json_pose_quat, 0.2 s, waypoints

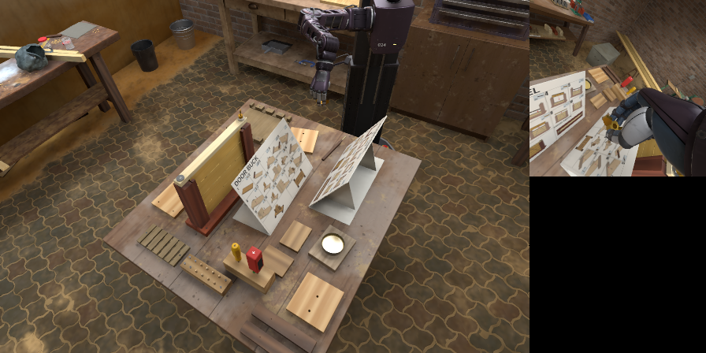R 621 -335 420, 2 1 -100, 96 -28 2, 10, tips 13 25 104, 20 47 105, 6 49 105, -8 33 50, -17 31 48. Base. Camera 1658 -422 1232, -63 -10 -77, -7 99 -8
{"arm": {"position": [0.621, -0.335, 0.420], "rotation": [0.004, 0.801, 0.598, 0.011], "gripper": 0.010, "thumb": [0.013, 0.025, 0.104], "index": [0.020, 0.047, 0.105], "middle": [0.006, 0.049, 0.105], "ring": [-0.008, 0.033, 0.050], "little": [-0.017, 0.031, 0.048]}, "base": [0.000, 0.000, 0.000]}

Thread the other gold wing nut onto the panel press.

{"arm": {"position": [0.619, -0.336, 0.420], "gripper": 0.000, "thumb": [0.014, 0.035, 0.101], "index": [0.019, 0.041, 0.103], "middle": [0.005, 0.044, 0.102], "ring": [-0.008, 0.034, 0.050], "little": [-0.016, 0.031, 0.048]}, "base": [-0.014, -0.046, 0.031]}
